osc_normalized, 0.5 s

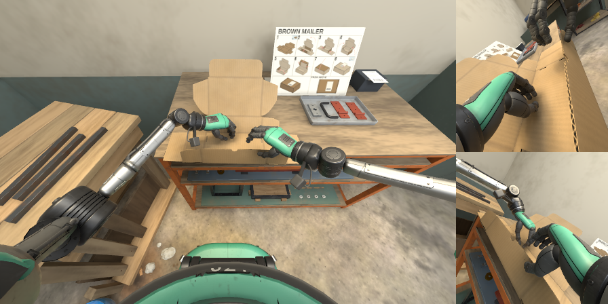R 455 -93 86, 37 46 -81, 60 55 58, 44, tips 10 18 124, 21 77 125, 4 77 125, -12 77 122, -27 79 109. L 559 -1 21, 14 -32 -94, -33 88 -35, 10, tips 14 -36 124, 21 -61 125, 4 -61 125, -13 -62 122, -27 -63 109. Base. Head 0 46. Camera 134 -1 495, 59 0 -81, 0 -100 0

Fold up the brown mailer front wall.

[-0.125, 0.038, 0.009, 0.150, -0.028, 0.098, 0.05, 0.023, -0.006, 0.008, 0.000, 0.000, 0.000, 0.000, 0.000, 0.000, 0.000, 0.000, 0.000, 0.000, 0.000, 0.000, 0.000, 0.000, 0.000, 0.000, 0.000, 0.000, 0.09, 0.001, 0.008, -0.006, 0.000, 0.000, 0.000, 0.000, 0.000, 0.000, 0.000, 0.000, 0.000, 0.000, 0.000, 0.000, 0.000, 0.000, 0.000, 0.000, 0.000]
